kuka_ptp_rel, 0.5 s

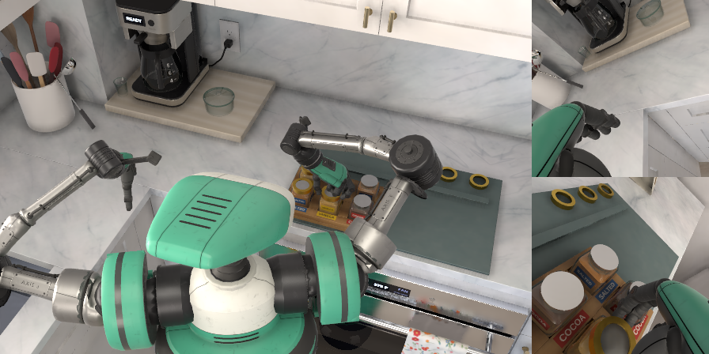R joints -43 135 48 110 97 -104 156, 439 -286 93, 2 1 -100, -24 -97 -1, 48, tips 16 15 124, 24 79 125, 6 78 125, -10 43 56, -22 42 51. L joints 112 78 -71 135 85 -92 57, 391 228 222, 0 0 -100, -100 0 0, 96, tips 15 12 123, 21 -106 124, 4 -106 125, -13 -107 122, -28 -104 102. Torso joints 251. Base. Camera -659 -8 1258, 71 -7 -70, -11 -99 -2

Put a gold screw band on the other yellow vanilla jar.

R: PTP_REL {A1 0.17, A2 0.00, A3 -0.02, A4 -0.30, A5 -0.02, A6 -0.36, A7 -2.04}
R: GRIP(57.6)
R: SET_thumb({thumb_x -1.0, thumb_y -9.7, thumb_z 0.1})
R: SET_index({index_x 0.1, index_y 7.8, index_z 0.0})
R: SET_middle({middle_x 0.0, middle_y 7.6, middle_z 0.1})
L: PTP_REL {A1 0.01, A2 0.08, A3 0.03, A4 0.07, A5 0.04, A6 0.01, A7 0.00}
